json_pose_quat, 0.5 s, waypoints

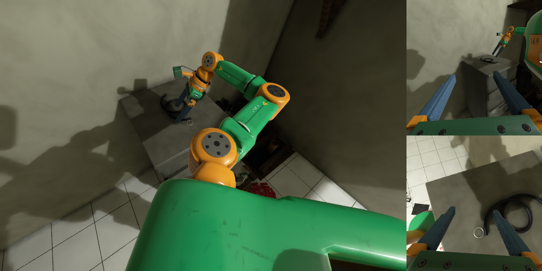R 255 -476 101, 53 19 -82, 32 -95 -1, 80. L 315 104 208, 22 -97 -9, -98 -22 2, 80. Camera 90 -105 495, 9 -57 -82, -98 -18 1
{"right": {"position": [0.255, -0.476, 0.101], "rotation": [0.052, -0.942, -0.154, -0.292], "gripper": 0.080}, "left": {"position": [0.315, 0.104, 0.208], "rotation": [0.430, 0.580, -0.454, 0.522], "gripper": 0.080}}

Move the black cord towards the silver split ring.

{"right": {"position": [0.249, -0.486, 0.093], "rotation": [0.042, -0.949, -0.139, -0.279]}, "left": {"position": [0.315, 0.105, 0.208], "rotation": [0.430, 0.580, -0.454, 0.523]}}
